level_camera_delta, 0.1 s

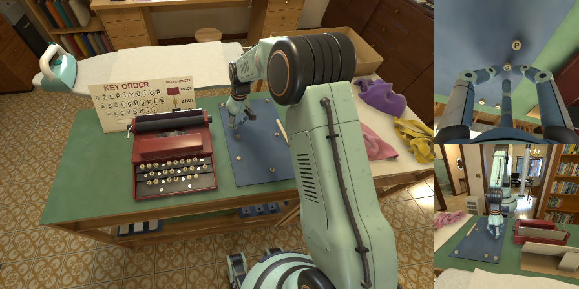R 81 646 547, 0 100 0, -100 0 -4, 24, tips 0 -20 147, 17 10 147, -17 10 146. Base. Head -8 56. Camera 1515, 0 83 56, 100 0 0

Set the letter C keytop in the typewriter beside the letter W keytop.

R500505499500499500501t500500499i500500500m500499500 B500500500 E500499
